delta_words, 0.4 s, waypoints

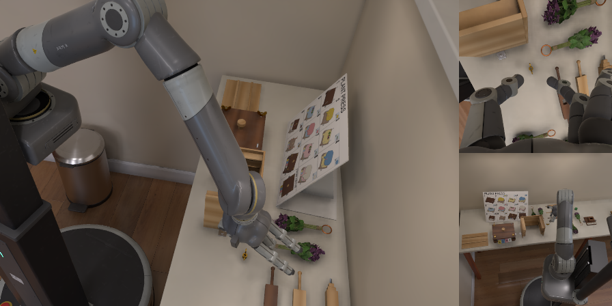R 128 895 558, 18 96 20, 89 -7 -46, 46, tips 0 -36 176, 30 122 159, 0 33 178, -30 125 157. Base. Camera 1006, 6 71 70, 100 -9 0

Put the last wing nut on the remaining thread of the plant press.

R down 65 tipaway 0 close 14t500509499i500501499m500489499r500499501 B500500499
